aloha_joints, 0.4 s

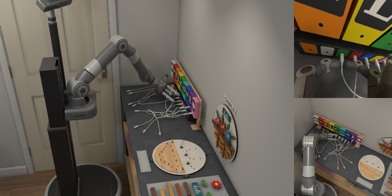R joints -28 50 4 99 82 -45 43, 761 236 894, 79 -18 -59, -3 -96 27, 12, tips 0 -20 157, 30 126 155, 0 15 160, -30 127 155. Torso joints 764. Base. Camera 217 -1889 2144, 13 85 -50, 99 -16 -1
[-0.485, 0.867, 0.066, 1.723, 1.431, -0.777, 0.755, 0.08, 0.000, -0.020, 0.157, 0.030, 0.126, 0.155, 0.000, 0.015, 0.160, -0.030, 0.127, 0.155, 0.764, 0.000, 0.000, 0.000]

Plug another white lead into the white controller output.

[-0.433, 0.670, 0.116, 1.901, 1.489, -0.611, 0.559, 0.14, 0.000, -0.023, 0.157, 0.030, 0.126, 0.156, 0.000, 0.021, 0.160, -0.030, 0.126, 0.156, 0.764, 0.000, 0.000, 0.001]
